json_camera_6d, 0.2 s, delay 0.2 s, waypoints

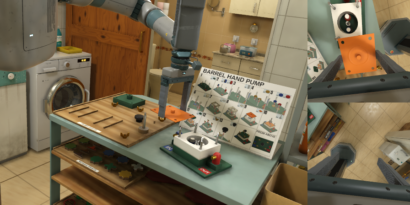R 40 -92 387, -12 94 32, -5 32 -95, 128. L 71 32 1099, -12 94 32, -71 14 -69, 109. Camera 530, 11 -94 -32
{"right": {"position": [0.040, -0.092, 0.387], "rotation": [0.992, 0.125, -0.008, -0.048, 0.318, -0.947], "gripper": 0.128}, "left": {"position": [0.071, 0.032, 1.099], "rotation": [0.690, 0.315, -0.652, -0.714, 0.145, -0.685], "gripper": 0.109}}

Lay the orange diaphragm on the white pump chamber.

{"right": {"position": [0.040, -0.092, 0.387], "rotation": [0.992, 0.127, -0.011, -0.051, 0.320, -0.946], "gripper": 0.128}, "left": {"position": [0.163, 0.064, 1.047], "rotation": [0.635, 0.325, -0.701, -0.764, 0.123, -0.634], "gripper": 0.104}}
